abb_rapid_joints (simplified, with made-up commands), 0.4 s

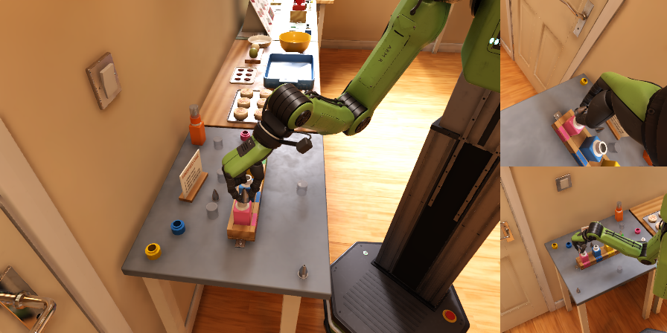R joints 13 15 111 -90 26, 524 -266 146, 0 1 -100, 91 -41 -1, 6, tips 15 31 124, 16 58 125, 7 45 63, -10 43 56. Torso joints 803. Base. Camera 828 127 657, -48 -58 -65, -76 65 -2
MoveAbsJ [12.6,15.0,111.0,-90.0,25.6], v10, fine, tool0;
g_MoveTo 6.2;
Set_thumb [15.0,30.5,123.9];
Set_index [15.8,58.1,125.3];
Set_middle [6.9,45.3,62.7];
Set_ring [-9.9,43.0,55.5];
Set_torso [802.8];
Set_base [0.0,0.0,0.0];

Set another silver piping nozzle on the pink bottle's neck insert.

MoveAbsJ [11.3,18.2,111.7,-90.8,30.7], v80, fine, tool0;
g_MoveTo 0.0;
Set_thumb [16.0,44.8,119.4];
Set_index [17.8,44.0,120.2];
Set_middle [6.9,45.3,62.6];
Set_ring [-9.8,42.6,55.9];
